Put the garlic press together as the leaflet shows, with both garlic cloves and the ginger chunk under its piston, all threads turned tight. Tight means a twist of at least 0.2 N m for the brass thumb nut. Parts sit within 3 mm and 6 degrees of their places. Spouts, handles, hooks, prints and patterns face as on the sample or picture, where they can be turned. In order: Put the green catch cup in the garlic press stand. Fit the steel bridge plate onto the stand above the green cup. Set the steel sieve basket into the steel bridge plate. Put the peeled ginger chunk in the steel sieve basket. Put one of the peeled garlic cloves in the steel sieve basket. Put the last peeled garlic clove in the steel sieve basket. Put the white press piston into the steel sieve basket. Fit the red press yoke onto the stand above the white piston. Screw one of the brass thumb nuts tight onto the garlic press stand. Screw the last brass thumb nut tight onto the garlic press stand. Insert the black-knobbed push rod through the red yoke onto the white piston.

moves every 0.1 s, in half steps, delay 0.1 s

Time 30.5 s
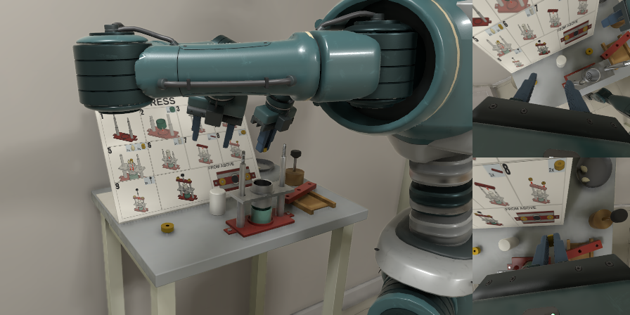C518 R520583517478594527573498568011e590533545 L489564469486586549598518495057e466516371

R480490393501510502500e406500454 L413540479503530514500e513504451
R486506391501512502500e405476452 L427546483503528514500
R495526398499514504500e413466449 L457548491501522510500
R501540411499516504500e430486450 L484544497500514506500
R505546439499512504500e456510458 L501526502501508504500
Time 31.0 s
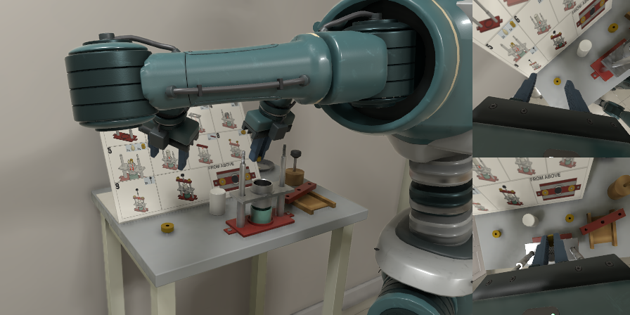C518 R515581486479593530580498560011e565530533 L466575464491584554590530470057e469518360

R504542467499508503500 L503508501
R502528487
hold
R500500500500500500500
hold
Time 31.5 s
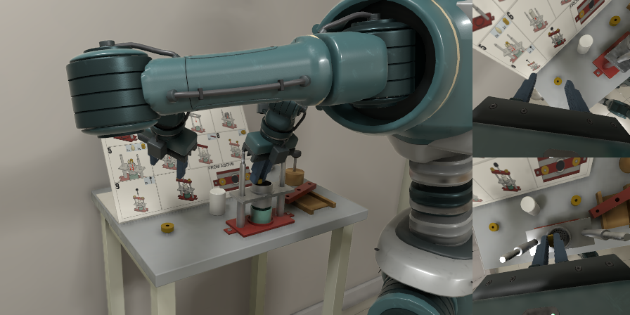C518 R516590477480593531584500554011e560533527 L466579464491583555589531467057e469519360

hold
hold
R503500501
R505500502
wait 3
R500500500500500500511
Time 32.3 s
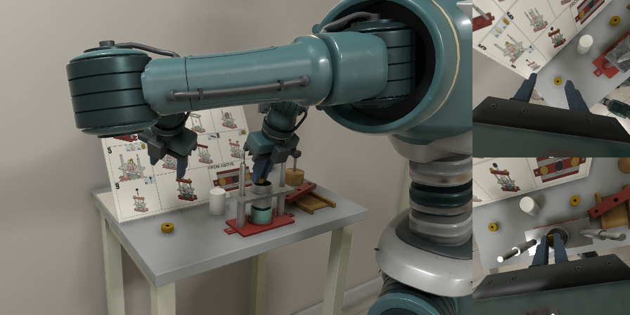C518 R517590478480593531584500554011e560533527 L466579464491583555589531467057e469519360

hold
R500498500
R501494502
R497480510500492500500
R495464523499484498500
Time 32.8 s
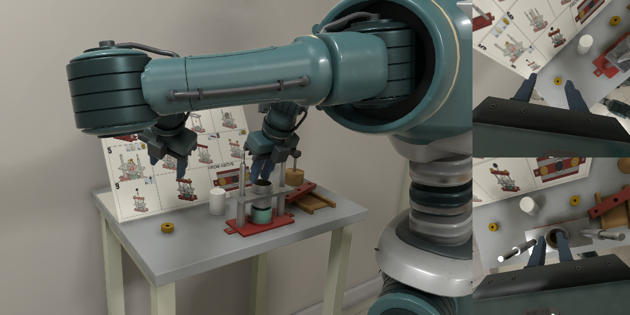C518 R517589478480593531584500554022e560533527 L466579464491583555589531467057e469519360

R491452549499476496500
R490452577501472496500
R492462596501470496500
R499476604501470496500
R509492607499474498500
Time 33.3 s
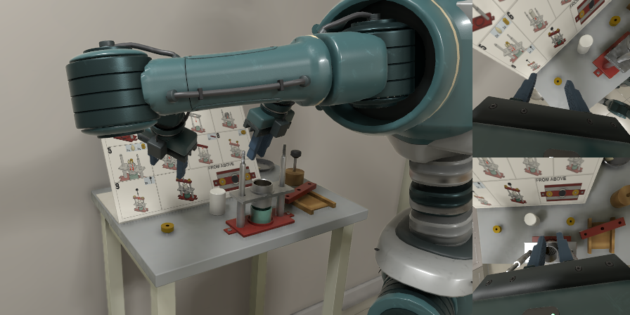C518 R515579492476593526570498571022e571524538 L466579464491583555589531467057e469519360

R517506606500478500500
R525518604500480500500
R528526602500482500500
R530530600499482503500
R532532599499484503500e589496512
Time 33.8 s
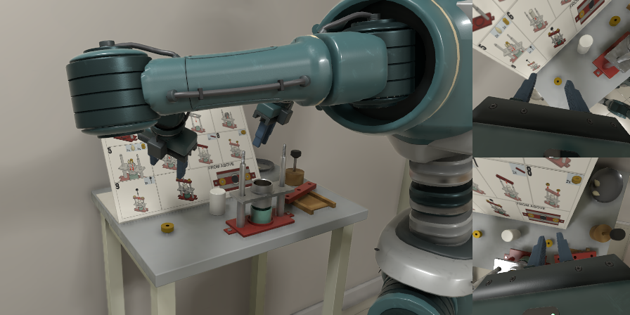C518 R519581520471593520555499584022e597521549 L466579464491583555589531467057e469519360

R530530600499484503500e576492506
R521528600499484503500
R509534601499482503500
R494540599499480503500
R480544596501480504500
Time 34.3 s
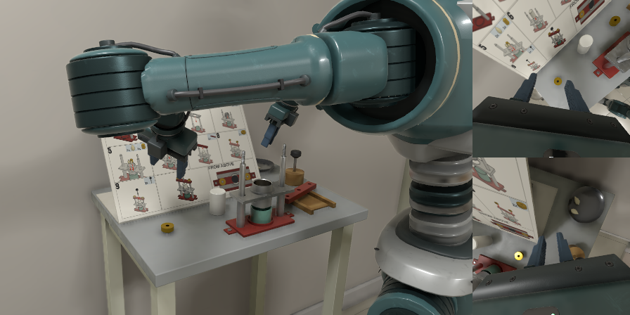C518 R525589546465593514542502591022e615521551 L466579464491583555589531467057e469519360

R474548591501480504500
R470552586503480503500
R469552578503480503500
R474546555503482503500
R481538532501486502500
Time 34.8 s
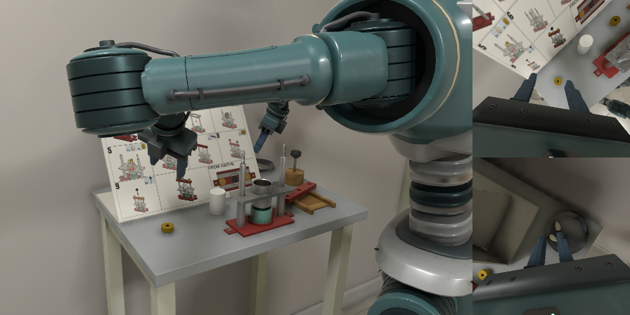C518 R518602570460591508525502597022e608527550 L466579464491583555589531467057e469519360

R489522512501492502500
hold
hold
hold
hold
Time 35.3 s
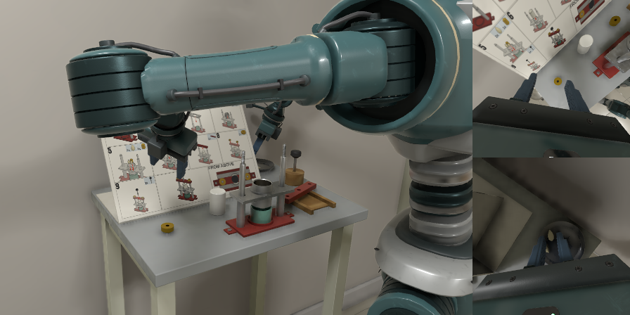C518 R516607574458591506519502598022e604530549 L466579464491583555589531467057e469519360

R494518500
R489538499
R489546498500498500500
R492536501
R496522501
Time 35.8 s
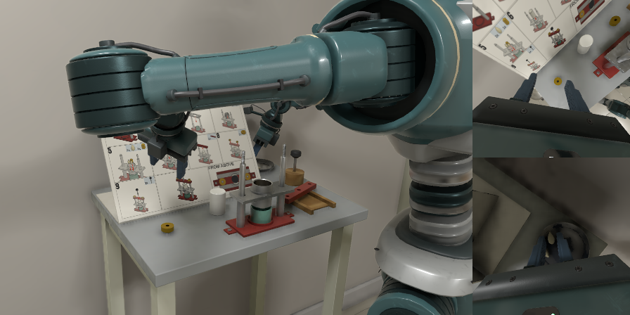C518 R514612574458591506519502598022e601533548 L466579464491583555589531467057e469519360

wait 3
R500502500
R500500500
hold
hold
R500500500500500500497
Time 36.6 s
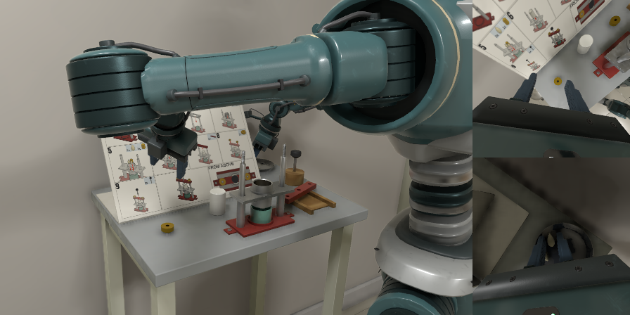C518 R513615574458590506518502598022e600535547 L466579464491583555589531467057e469519360

hold
R500500500500500500497
R500500500
R500500500500500500497
hold
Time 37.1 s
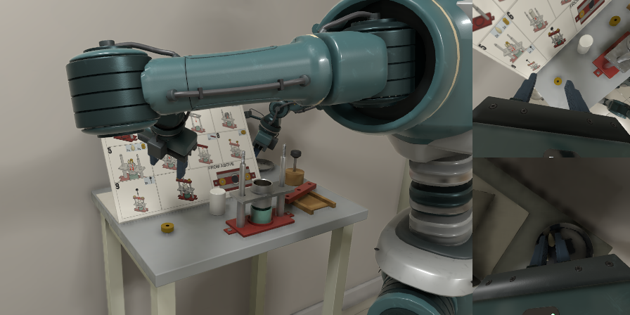C518 R513615574458590506518502598016e600535547 L466579464491583555589531467057e469519360

R500500500500500500497
R500500500
R502490495500504500500
R510470486499508498500
R518452466499514498500
R529442442499518496500
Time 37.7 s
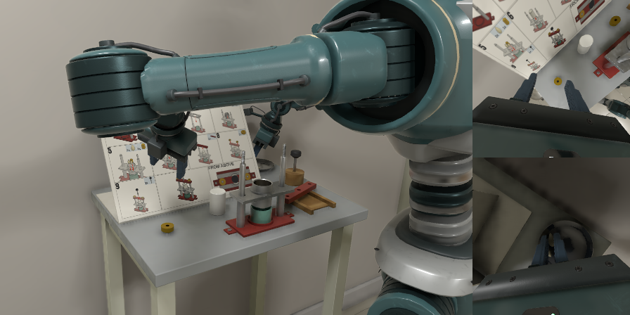C518 R514613573459591507521502598012e602533548 L466579464491583555589531467057e469519360

R537442422499520496500e549456513
R538442413497520497500
R534444408497518497500
R527446406499518496500
R515450402501518496500
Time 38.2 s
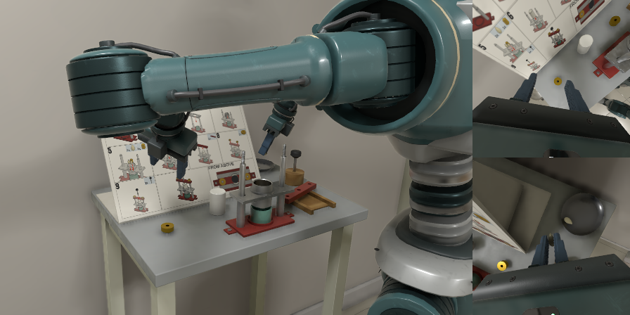C518 R523597553463592512536502593012e614523551 L466579464491583555589531467057e469519360

R499456399501516496500
R484462396501516497500
R471468396501516497500e420498495
R466474395499518498500
R466476395499518498500
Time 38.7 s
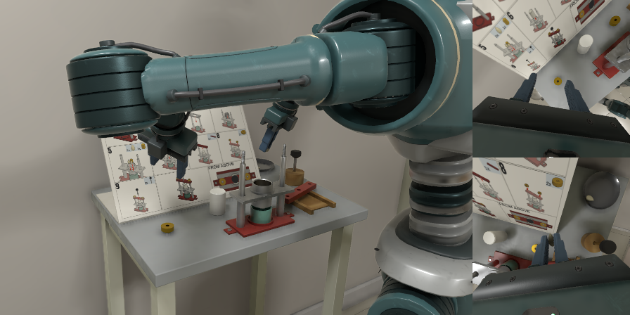C518 R521586524469593519551500586012e605522550 L466579464491583555589531467057e469519360

R470478394499518498500
R472478393500520500500
R478484391498522501500e396504455
R485488389498524501500
R504504399501530502500
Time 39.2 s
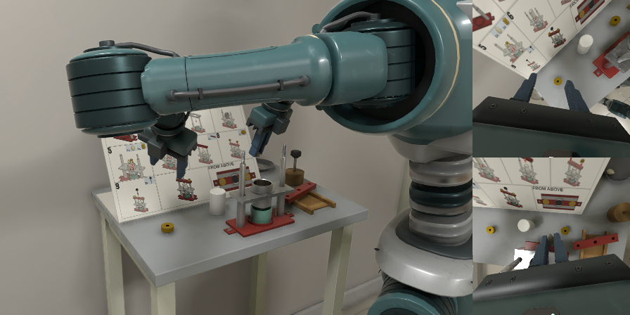C518 R515581496474594524566499575012e578524542 L466579464491583555589531467057e469519360

R528528414501536504500
R537544441499534504500
R529548473499526503500
R515536495501516502500
R506518500
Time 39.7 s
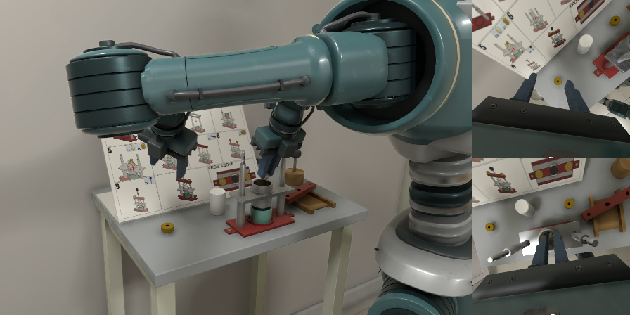C518 R521589481480593531584500555012e564533531 L466579464491583555589531467057e469519360

hold
R500500500
hold
hold
R500500500500500500508
hold
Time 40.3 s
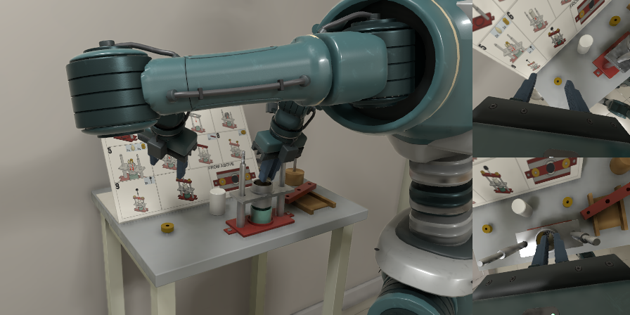C518 R521590481480593531584500554012e564534530 L466579464491583555589531467057e469519360

R499500498
R497496499
R496482499499492496500
R489466504496480493500
R477456520490466489500
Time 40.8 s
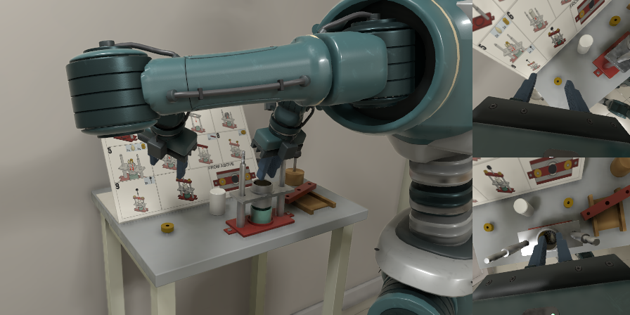C518 R520587480480593530582499557020e564533530 L466579464491583555589531467057e469519360

R471456544487456487500
R480472572488452489500
R498492594490454491500
R512506604492458494500
R521514605492462496500
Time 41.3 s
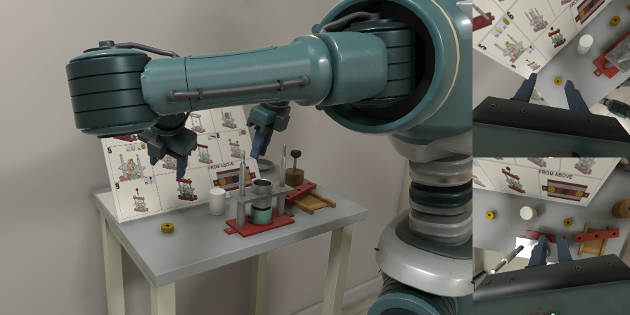C518 R516580494480597514557500582020e577525542 L466579464491583555589531467057e469519360

R527518603493464498500
R530520600493466498500
R532522599494468500500
R532522599494468500500
R532524599492466503500
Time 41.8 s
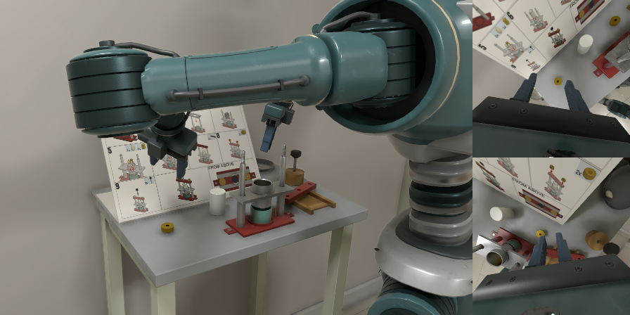C518 R523585523478598499527507596020e602523550 L466579464491583555589531467057e469519360

R532526599491466503500
R525530599491464503500
R516534598491462505500e515504499
R498538594492458507500
R482544591494456506500
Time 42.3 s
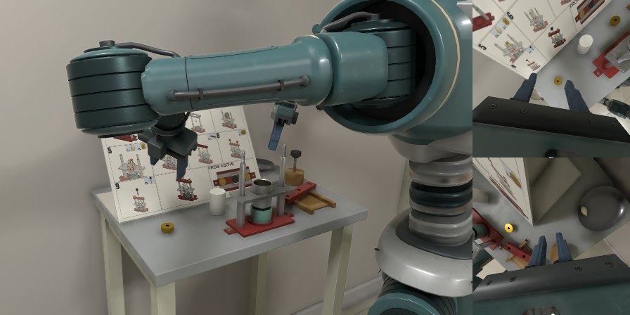C518 R529593549476596484495515599020e615524550 L466579464491583555589531467057e469519360

R469548578494454506500
R463550565494456508500
R470544542494462508500
R479536520496470508500
R489522506499482504500
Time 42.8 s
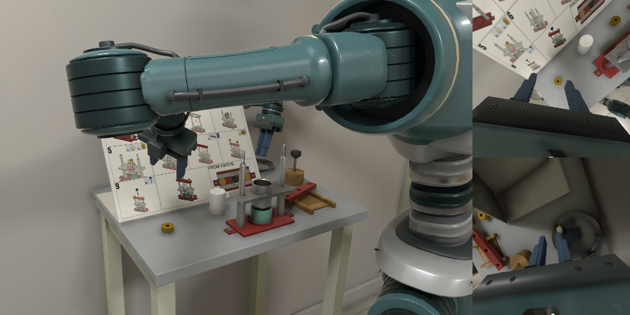C518 R522604566477593471461519590020e597532547 L466579464491583555589531467057e469519360

hold
hold
hold
hold
R497510503502502493500
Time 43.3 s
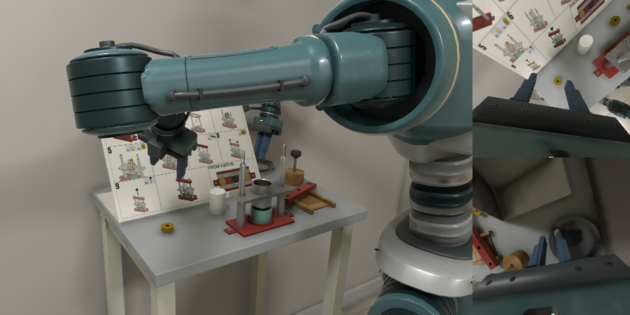C518 R521607567478592469454519587020e593534546 L466579464491583555589531467057e469519360

R496518506502502489500
R492528507504502486500
R490532508504504486500
R492534503
R496530499501500496500
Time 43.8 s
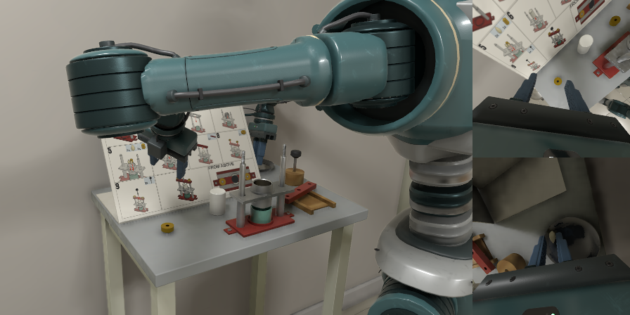C518 R519613568486595471458521588020e584536542 L466579464491583555589531467057e469519360

R500520500
hold
hold
hold
R500504500499492503500
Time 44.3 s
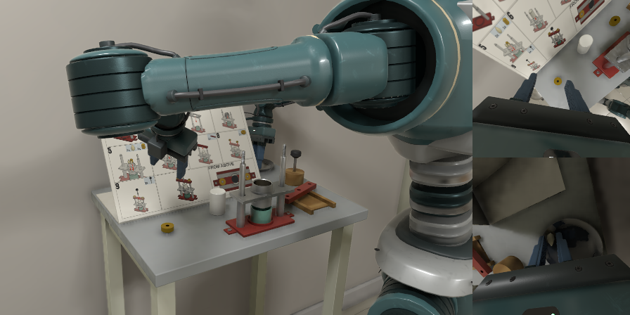C518 R519615568487595471458522588020e580537539 L466579464491583555589532467057e469519360

R498500501498484505500
R498500501498482507500
R498500501498482507500
R498500501498488505500
hold
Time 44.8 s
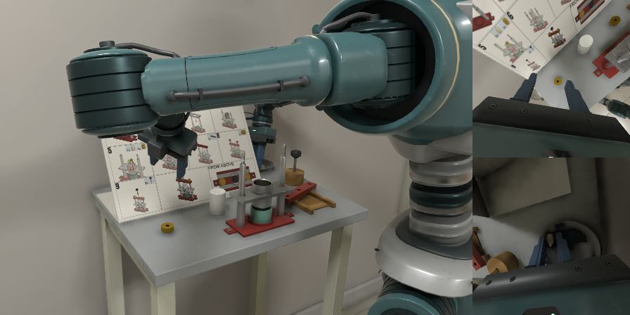C518 R518615568487594467446521581020e577538538 L466579464491583555589531467057e469519360

hold
R500500500
hold
hold
R500502500500500500497
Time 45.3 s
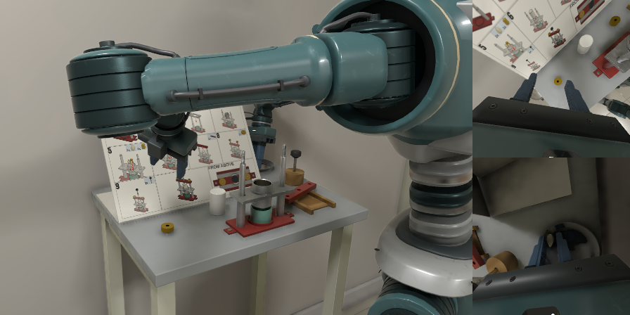C518 R518615568487593467445521581020e575538537 L466579464491583555589531467057e469519360

R500504500500500500496
hold
R500506500502500499497
hold
R501504502500500500497
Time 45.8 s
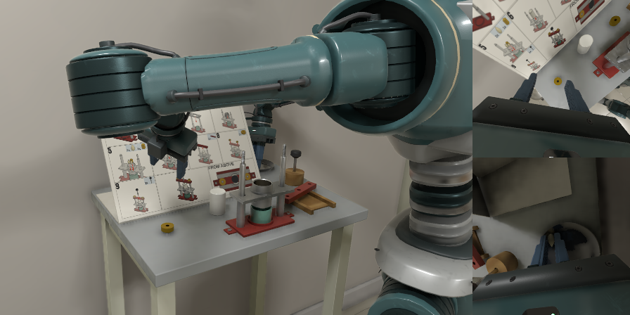C518 R518615568487594467445521581014e575538537 L466579464491583555589531467057e469519360

hold
hold
R500504500
hold
hold
